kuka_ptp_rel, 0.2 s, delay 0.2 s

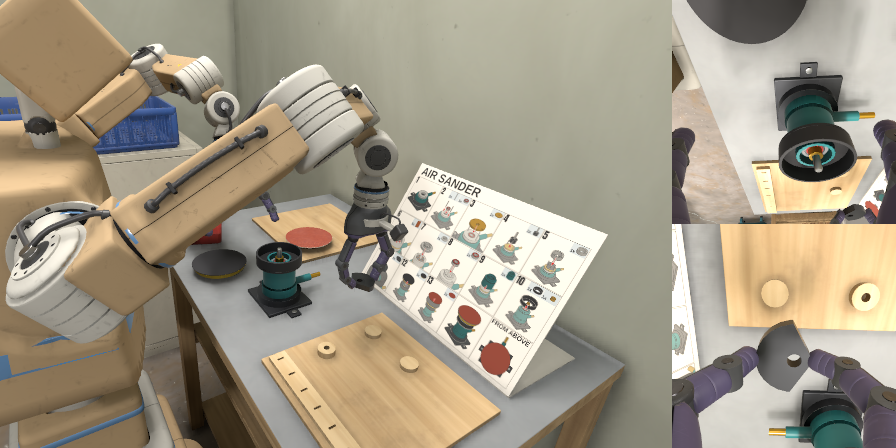R joints 130 12 -126 76 -73 40 -30, 472 -210 120, 0 1 -100, -100 2 0, 34, tips 0 -26 146, 0 25 146. L joints 126 22 -96 111 -62 28 9, 353 60 149, 1 -35 -94, 100 0 2, 126, tips 0 74 146, 0 -75 147. Torso joints 369. Base. Camera 39 -721 524, 53 74 -41, 83 -56 5

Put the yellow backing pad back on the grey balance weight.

R: PTP_REL {A1 2.38, A2 -4.46, A3 1.76, A4 0.71, A5 1.34, A6 2.58, A7 5.71}
R: GRIP(19.3)
L: PTP_REL {A1 -3.42, A2 5.44, A3 -2.66, A4 5.97, A5 1.02, A6 -5.38, A7 -1.94}
